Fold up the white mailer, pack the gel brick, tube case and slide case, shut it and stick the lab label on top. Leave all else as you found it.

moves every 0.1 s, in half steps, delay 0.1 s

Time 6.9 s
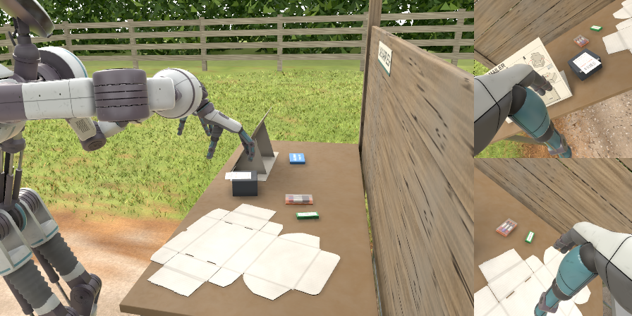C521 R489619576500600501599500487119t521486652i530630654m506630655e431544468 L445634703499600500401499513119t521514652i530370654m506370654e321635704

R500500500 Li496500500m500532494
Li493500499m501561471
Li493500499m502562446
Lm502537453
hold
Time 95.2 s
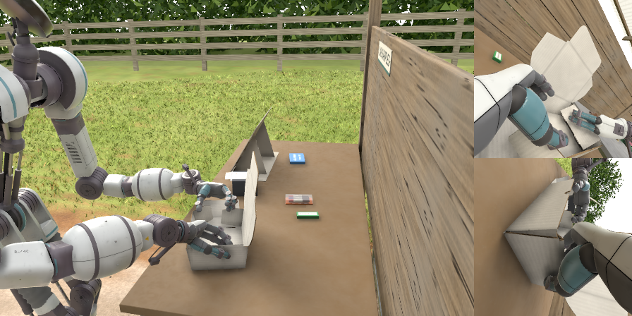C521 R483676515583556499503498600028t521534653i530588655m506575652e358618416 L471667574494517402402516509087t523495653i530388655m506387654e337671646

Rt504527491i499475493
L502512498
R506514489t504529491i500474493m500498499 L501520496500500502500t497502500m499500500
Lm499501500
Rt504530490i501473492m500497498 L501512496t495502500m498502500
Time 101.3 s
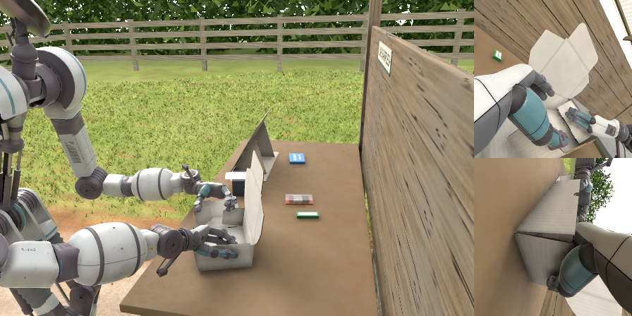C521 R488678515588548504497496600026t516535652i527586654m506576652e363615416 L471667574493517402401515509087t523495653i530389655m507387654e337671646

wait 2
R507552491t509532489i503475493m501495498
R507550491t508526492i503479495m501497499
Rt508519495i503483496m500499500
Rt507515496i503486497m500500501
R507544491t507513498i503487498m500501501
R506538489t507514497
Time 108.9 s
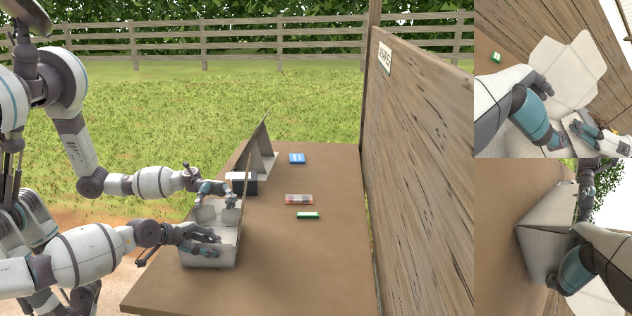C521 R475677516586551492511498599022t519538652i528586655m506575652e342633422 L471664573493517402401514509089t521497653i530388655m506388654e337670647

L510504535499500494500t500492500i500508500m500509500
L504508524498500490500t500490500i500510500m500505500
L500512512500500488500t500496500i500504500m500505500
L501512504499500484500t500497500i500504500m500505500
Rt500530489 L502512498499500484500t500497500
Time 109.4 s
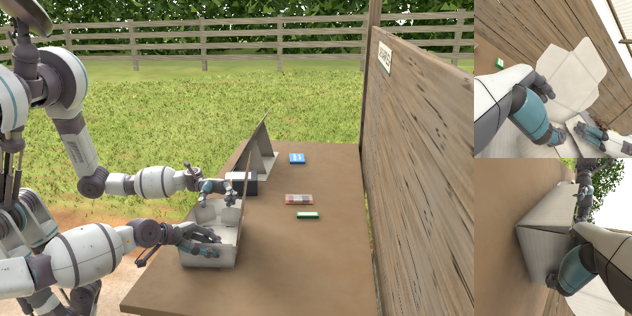C521 R475677516586551492511498599022t519538652i528586655m506575652e342633422 L473665580494516402402520509070t521487653i530398655m506396654e338670647

L501510494498500488500t499500500i500501500m499500500
L500512488499500492500t497493500i500505500m500502500
L499512480t496485498i500510499m500505499
L498512476t495477497i500515498m500509499
L500512478500500502500t491504500i500496500m500498501
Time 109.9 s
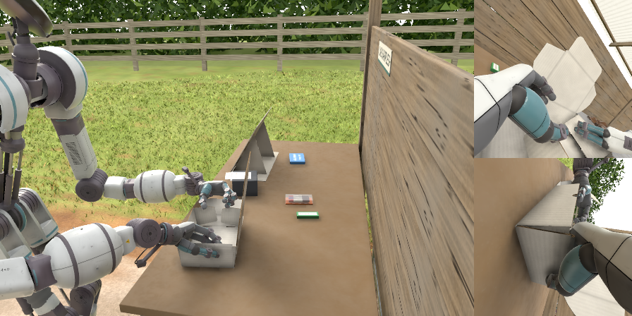C521 R475677516586551492511498599022t519538652i528586655m506575652e342633422 L473666578496516401405529509061t529483654i530402655m506400654e338672641

L501514484501500508500t489513501m500495501
R500506498496500503500 L500514490502500512500t488518501
L497516494502500510500t487517499
L497514496t485516499
Lt484515498
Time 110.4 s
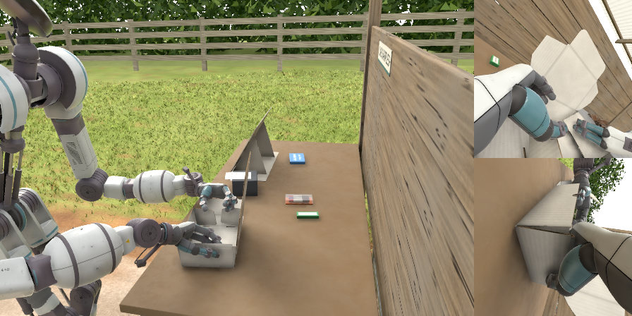C521 R475677516586551491511498599022t519538652i528586655m506575653e342633422 L473668574495516401403522509058t528479654i530401655m506400655e338671643

Lt483513498m499501500
Rt499530488 Lt482512498
R502506498t499524491i501477493m500496498 Lt481512498
R504506501t499510497i500491498m500499499 L498518500500502500500t480511498m499501500
R507504507t501500500i500501500m500501500 L498522500500502502500t479510497
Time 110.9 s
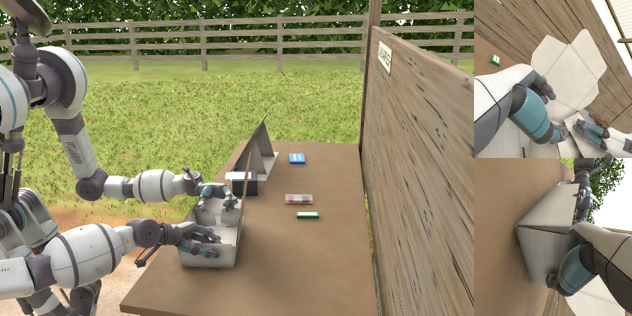C521 R475677516586551491511498599022t519538652i528586655m506575652e342633422 L473667574495516401402520509064t527484653i530401655m506400655e338671643

R509504507t500499500 L498524500t478510497
Rm500502501 L498526500t477509497
Ri500501500 Lt489501500i500503500m499502500
Rt500500499i500502500m500503500 Lt495491499i500507499m499504499
Rt501497500i501504500m500507501 Lt496485498i500510499m499506499
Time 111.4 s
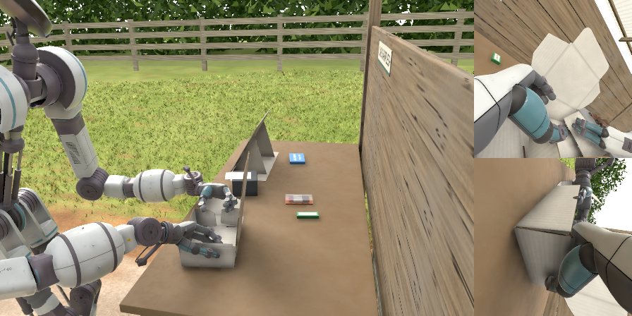C521 R475678517586551491511500599029t519534652i528588655m506577653e343634423 L473668574494517402402519509060t526481654i530402655m507401655e339671644

Rt502496500m500508501 Lt495492499i500505500m499503500
Rt502496501i502502499m500506501 L502514498t494500500i500499500m498499500
Rt502497501 L502510498498500500500t494506500i500495500
Rt502499501i501499500 L502508498t494508500i500495500m498497500
Rt501508499i500494500m500498500 L502508500500500500500t495508501
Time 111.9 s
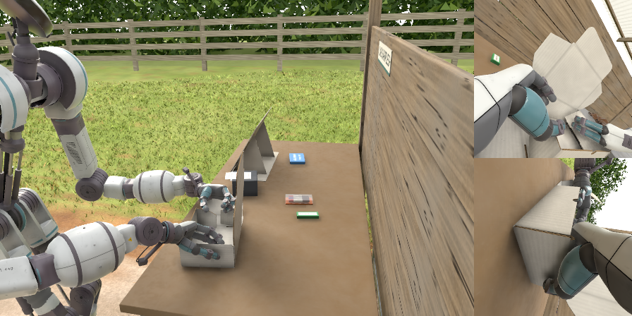C521 R476678517585551491511500599041t521528653i530593654m506586654e343634423 L472669574494517402403521509048t527472652i530406654m508404654e338671643

Rt501517496i500488498m500495499 L500508500t495508501i500497501m498498501
R502502500500502500500t502523494i500484497m500493498
R500502500t501514497i500491498m500497499 L500510498498500502500
Rt500505499i500499500 Lt495505500
Rt500501500i500503501m500502501
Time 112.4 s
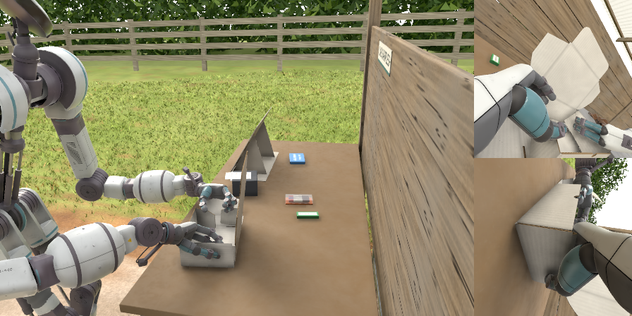C521 R476678516585551490512500599021t522539651i530581653m506580652e343634423 L473668574494517402403521510056t527478653i530402655m507401655e338671643

Rt500499500i500503501 Li500499500
Rt500501500i500501500m500500501 Lt494504500
Rt500501500 Lm499500500
Rt500500501i500500501
R502502502t500502500i500499500 Lt494504500
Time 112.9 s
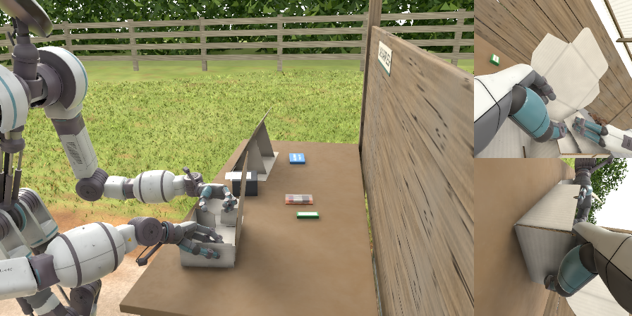C521 R476678517585551490512500599027t522535652i530585654m506581654e343634423 L473668574494516402403521509057t527479653i530401655m507401655e338671643

R508502501t501511497i500494499m500497499 L498512502501500504500
R516502499t502521494i500487497m500494498 L499512504
R520502499t503529490i500482495m500492497 L499514504501500504500
R520502499t503527490i500484495m500493498
R512502498t503525491i499484495m500494499
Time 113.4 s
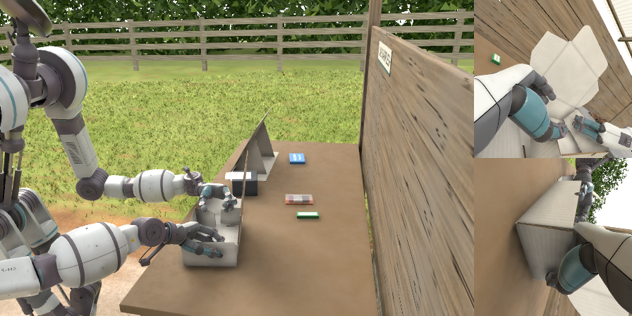C521 R478678516585551490512500599012t521544651i530579653m506574652e344634423 L473668575494517402402520510058t527479653i530401655m507400655e338671644

R508502497i499483495m500494499
R503500495t503518494i499487496
R503500493t503515495i500489496m500495498
Rt504518494i500486496m500494498
R505500493t504521492i500484495m501492497
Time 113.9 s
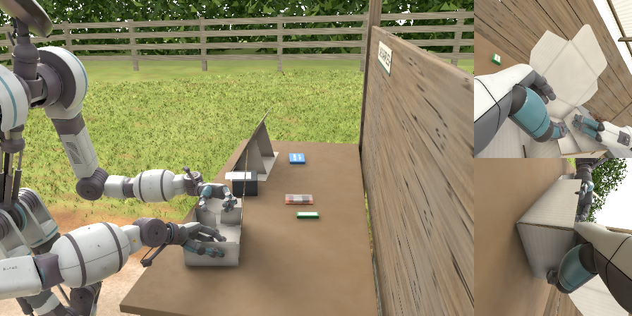C521 R479678516585551491511500599010t521546651i530578653m506574653e346633423 L473668575494517402402520510058t528478653i530401655m507400655e338671644

Rt504522491i500483494
Rt504524491i499480493m501489496
hold
hold
hold
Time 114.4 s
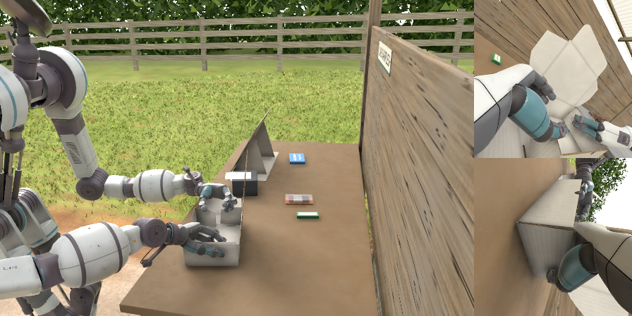C521 R479678516585551491511500599008t521547651i530577653m507574653e346632423 L473668575494517402402520510058t528478653i530401655m507400655e338671644

R504502501500496500500 L500516498
R505502505500490500500t505525489i500480493m500487495 L500518498
R505504505t505527489
R503506504t505527488m500489494 L498518500
R501510504
R501514504
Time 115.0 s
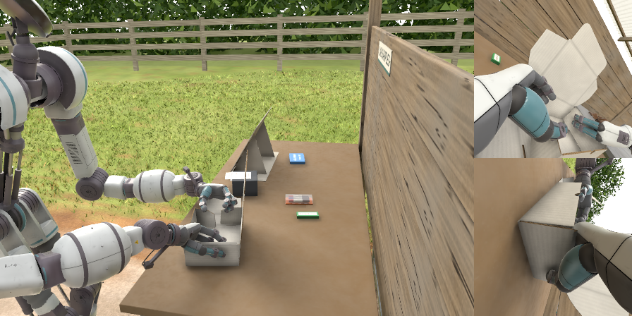C521 R479678516586551494507500600008t521546651i530576654m506572653e349629420 L473668574494517402402520510058t529479653i530401655m508400655e338671644

R501520506
R501524506
R501530508t505529488m500492497
R502532510
R502534512
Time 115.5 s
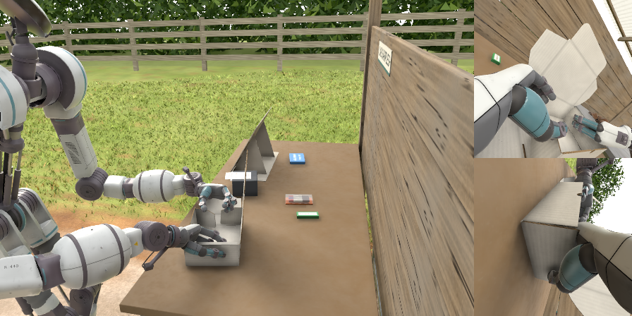C521 R479679516586550494507500600003t518547650i530570652m506571652e348630421 L472668574494517402402520510057t529477653i530401655m508399655e338671644

R502536512498498502500
R504538510
R504540510
R504542510
R504544510
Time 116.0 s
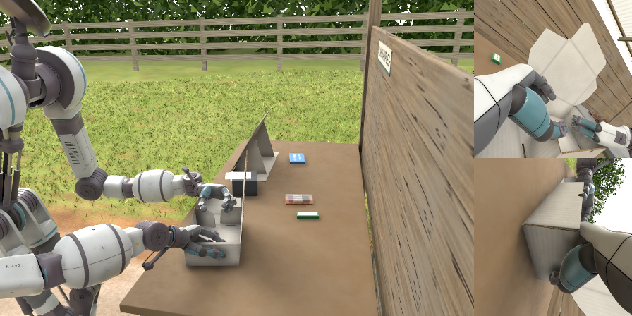C521 R479681516585553494507499600003t514546651i530569652m506570652e349629421 L472669574494517402402520510057t529478653i530401655m508399655e338671644

R505544507t512530488
R505544507
hold
hold
R505532507t513525491i500493497m501497499 L506512497
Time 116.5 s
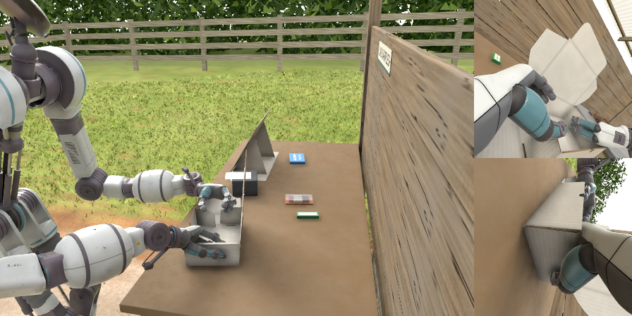C521 R479682517584555494508500600004t511545651i530568651m506569652e350629422 L472669575494517402402520510057t529477653i530401655m508399655e338671644

R505526507t512521493i500496498m500498499 L505508493i500501500m498503500
R505520507498494490500t512518495i500498499m500499500 L506506485t492504500m498503500
R505514507t511516496i500499500 L503504481i500502500
Rt511515496i499500500m500501500 L503494481t492502500m499503500
Rt509514496i500501500 L502480489500502500500t492502500
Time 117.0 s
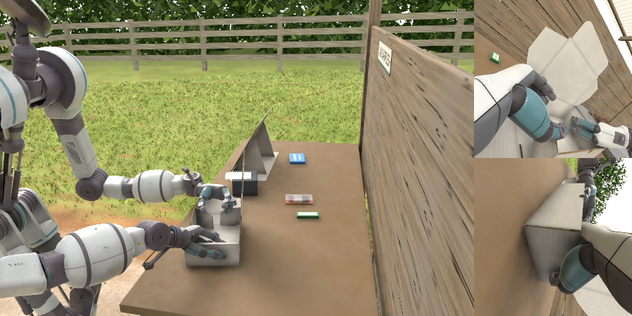C521 R479682517584554494507500600005t514543651i530569651m506569652e351628421 L472668573494517402402519510058t527480654i530402655m506401655e338672643

Rt507513496 L505464507507510491500t493501499
Rt505513497i500496500m500495500 L507458529517518479500t499500500
Rt504511497i500496499 L510464547527530465500t502500500m500499500
L512474559537540455500
Rt504512497i500496499 L514478571546548448500
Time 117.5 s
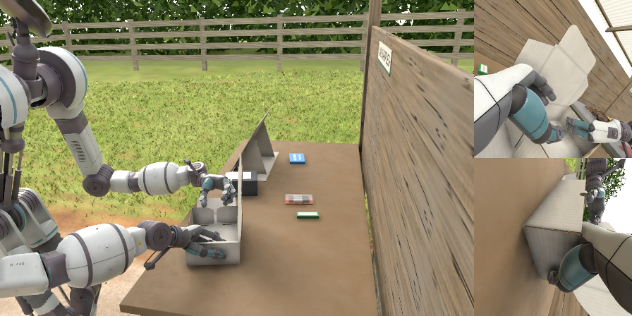C521 R479681518584553495505500600005t518545652i530571653m506571654e351628421 L472660576486528405407530523058t520482653i530403655m506403655e346669651

Rt503512497 L515480579551554441500
Rm501495498 L512484581552558438500
L509490580554558436500
L505502578552556438500
L503512575551552443500
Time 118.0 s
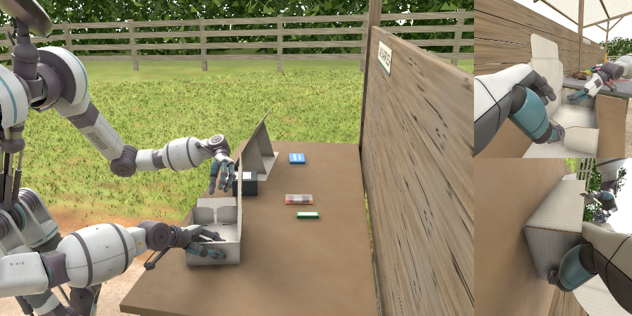C521 R479681518585553496505500600005t518545652i530570653m506571654e351628421 L475657596477574436451548573059t521482653i530403655m506402655e370654671

L499524567545546452500
L499526555536538459500
L500522538526526471500
Rt502511497 L500516524517516483500
L500510512509508492500
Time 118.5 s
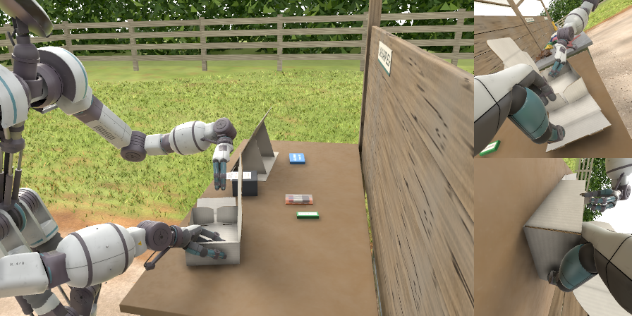C521 R479681518585553496505500600005t518545652i530570653m506571654e351628421 L476663613496596471499529596059t521482653i530403655m506402655e378643683

L501506504504504497500
hold
L502504500
hold
L498514500t500496500i500504500m500504500
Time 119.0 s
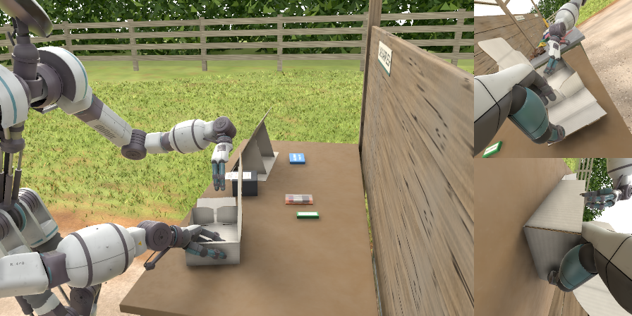C521 R479681518584553496505500600005t517545652i530570653m506571654e351628421 L476663615499597474504526597059t521482653i530403655m506402655e378642684

L490532502500496500500t500495500i500506500m500506500
L484548503t500495500i500506500
L482552503500494500500t500495500i500506500m500506500
L485550505500494500500t500496500i500506500m500506500
Rt501511497 L484552503500494502500t500496500i500506500m500506500
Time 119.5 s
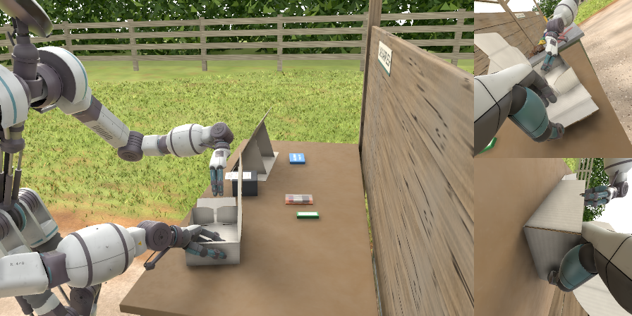C521 R479681518584553496505500600005t517545652i530570653m506571654e351628421 L473671615500597474501526597046t521476653i530410655m506409655e373644684

L486548502t500495500i500506500m500506500
L494538501500498500500t500495500i500506500m500506500
L499522494498498498500t500495500i500506500m500506500
L503506481492500499500t500495500i500507500m500506500
L503496471488500500500t500494500i500507500m500506500
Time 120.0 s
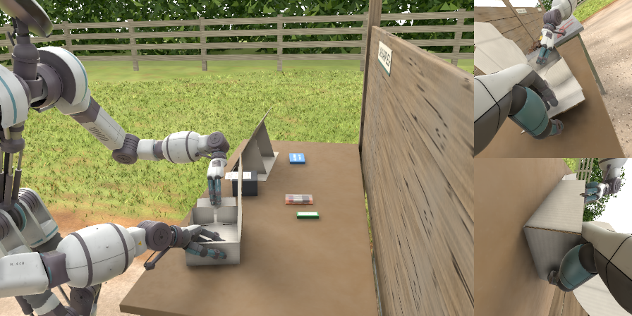C521 R479682518584553496505500600005t517545652i530570653m506571654e351628421 L470681616500596474498526596030t522469654i530420655m506419655e368647684

L503492469488500500500t500494500i500507500m500506500
L501492471492500501500t500500499i500507500m500506500
L502494473496500501500i500507499m500506499
L503496479i500507499m500506499
L502498486m500505500
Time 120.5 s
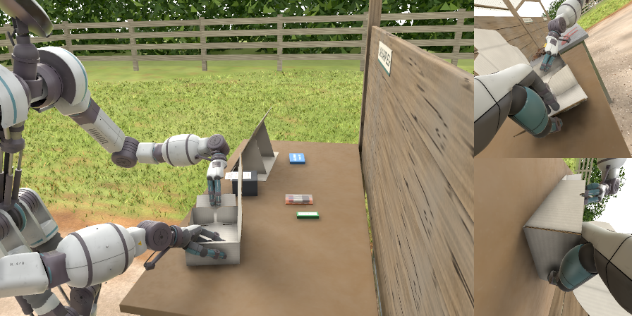C521 R479682518584553496505500600005t517545652i530570653m506571654e351628421 L470679608500594466498534594016t522466653i530431655m506429655e368649680

L503496491m500504500
L503494493502500500500t500498500m500499500
L502484489512500500500t500493499i500503499m500500499
Rt500510497 L503472479527500502500t501487498i500506498m500501499
L504460465537500502500t501485496i499508496m500503498
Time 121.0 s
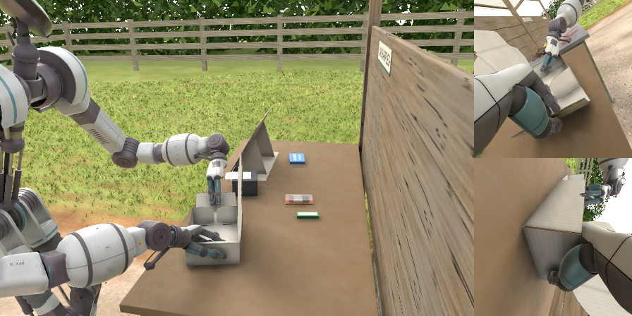C521 R479682518584554496505500600005t517545652i530570653m506571654e351628421 L470677606500595469498531595011t522465653i530436654m506433654e369649680

L504452451541500501500t501488497i499505497
L502452441545502501500t501489497i500507498m500504499
L503454433547502502500t501491498e588476467
L504462426547500502500e595480447
L503470420547500502500t501489498i499509497m500503500e594482433
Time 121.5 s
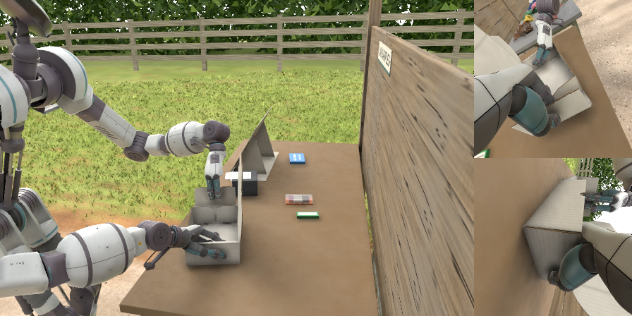C521 R479682518584554496505500600005t517545652i530570653m506571654e351628421 L470666596500600505498495600000t522458652i530439653m506437652e385642678

Rm500494497 L502480418545500501500t501488497e592482423
L502488416545502501500i499510496m500503499e592478419
L503498420541502501500t501487497i499511496m500504499e590466430
L504504428537500502500e583456441
L503508449525500502500e558462460
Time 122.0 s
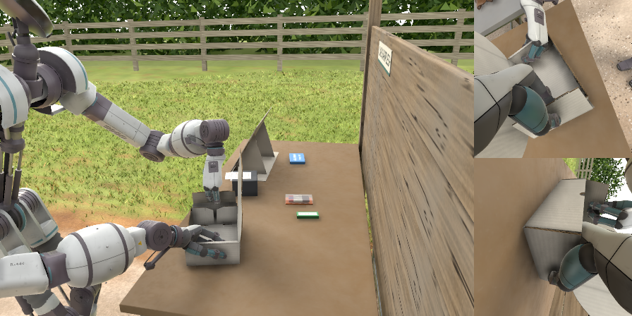C521 R479682518584554495505500600005t516545652i530570653m506571654e351628421 L470661578500590543498457590000t522458652i530440654m506438653e408636661

L502506473e527480479
L501502494502500500500
hold
hold
hold
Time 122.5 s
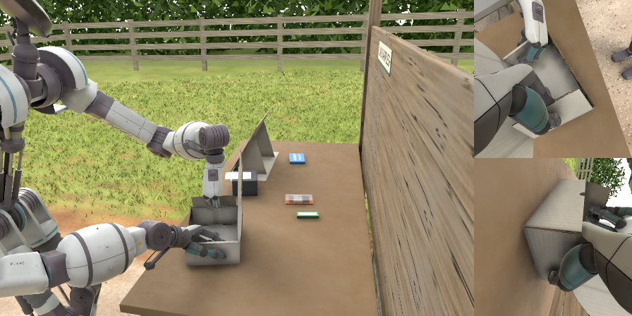C521 R479682518584554495505500600005t516545652i530570653m506571653e351628421 L471661573500584554497446584000t522459653i530441654m506439654e416631655

hold
L500498502496500501500t500493498i500505498m500501499e500496512
L499492506490500500500t500499500i500499500m500501500e497488529
L499478520478500500500t500501500m500499500e488480559
Rt506513496i500497499m500496499 L500464536465500500500e467484579
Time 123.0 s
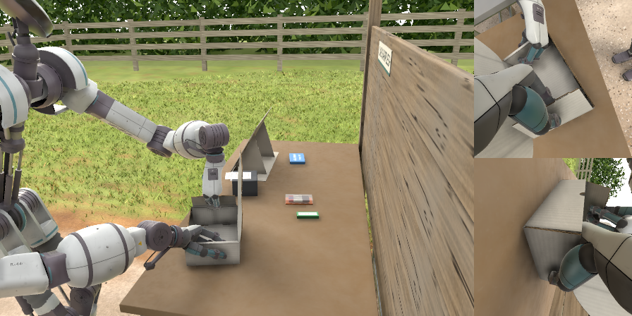C521 R479682518584554496505500600005t516545652i530570653m506571653e351628421 L470661573500586551497449586000t521459653i530440654m506439654e416630658

L501456565451500500500t500501499i500499500m500499499
L501454589443500500500t500501500m500498500e406512605
L504464621439500500500t500505500i500495500m500495500e384514615
L504480643439500500500t500507500i500488500m500488500e371508613
L503500652439498500500t500509500i500483501m500484501e365504602
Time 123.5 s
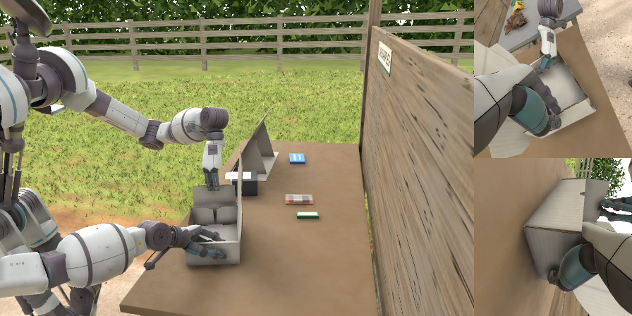C521 R479682518584554496505500600005t517546652i530571653m506571654e351628421 L470651588500599513498487599006t521463653i530438654m506436654e399630681

L502520646437498501500i500484501m500486501e370514573
L500556632439498500500t500503500e384532536
L501588611445500499500t501500500
L501610563455500499500t500498500
L502610510465500500500t500497500
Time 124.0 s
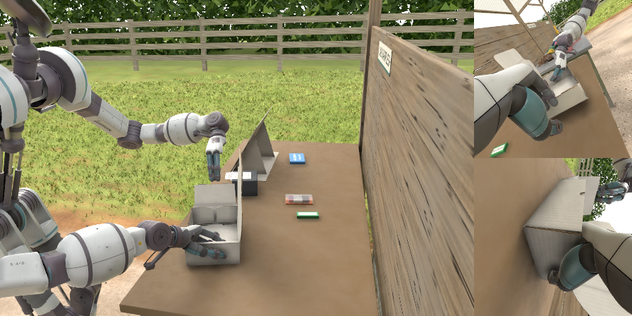C521 R479682518584553495505500600005t517546652i530571653m506571654e351628421 L470658619500592461498539592032t521471653i530418655m506418654e369635697

L501578457476500502500t500497500
L502536427484500501500t500497500
L504496416488500500500
L502480418486500500500
L503474424484500499500
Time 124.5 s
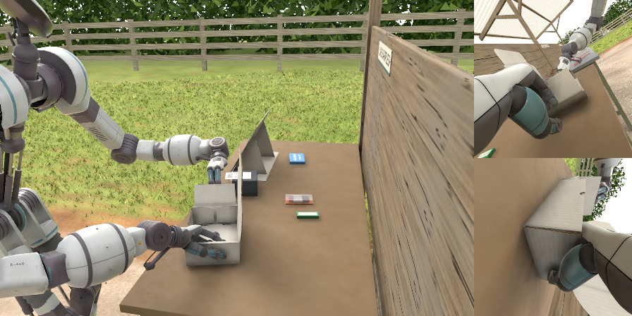C521 R479682518584553495505500600005t517546652i530571653m506571654e351628421 L471671610500581442498558581028t522467653i530418655m506418654e366647684

L501478423482500499500
L502486418484498501500e505526459
L502498418488500500500
L506512426498500500500
L507522436508500499500
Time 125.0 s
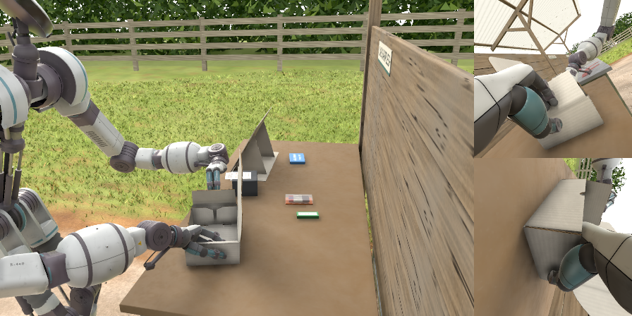C521 R479682518584553495505500600005t517546652i530571653m506571654e351628421 L471666590500573432498568573028t522466653i530418655m506418654e367653674

L512520453533498492500
L514522465556498484500m500497502
L525516478567494474500
L532520482567490466500
L536522484561486455500t500499500
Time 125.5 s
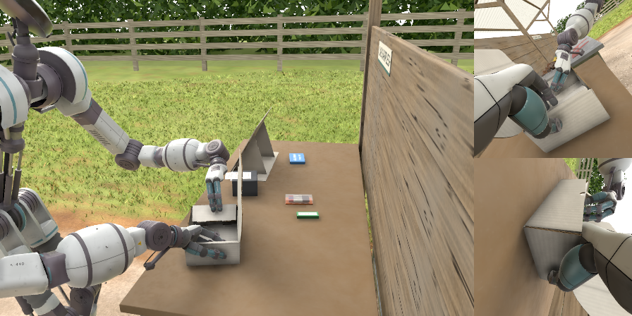C521 R479682518584553495506500600005t517546652i530571653m506571654e351629421 L474671579509590458502542591030t522467653i530417655m506417655e375649676

L536522488556484446500i500502499m500501500
L529522491542484438500
L521516494528486438500t500498500i500503500
L510510498515492459500t499497500i500503500
L506504501
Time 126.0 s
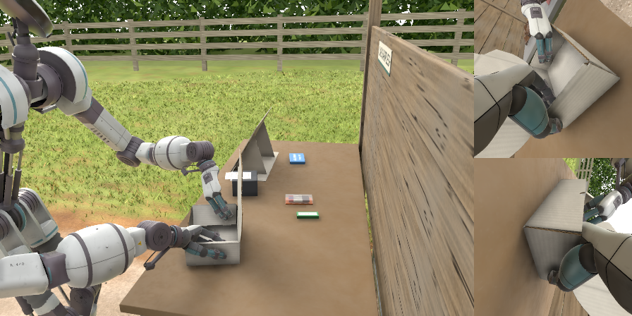C521 R479682518584553495506500600005t517546652i530571653m506571654e351629421 L483676578553585500498502600030t522467654i530417655m506418655e374648678

L506502501501500496500
Lt500497499
hold
Li500502499
L502506502501500494500t500498500m500504500
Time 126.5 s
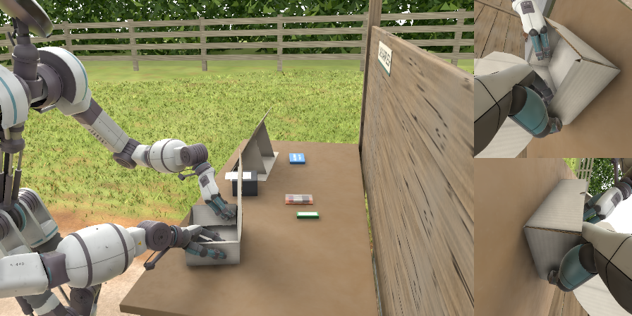C521 R479682518584553495506500600005t517546652i530571653m506571654e351629421 L483676578560580502497499600028t521466653i530418655m506418655e372650678

L499508504500502476500t500499500i500501500m500506500e454514506
L493510505499502460500i500499500m500506500
L491510508499502456500m500506500
L495508505501500459500m500506500
L499508506501500467500m500503500
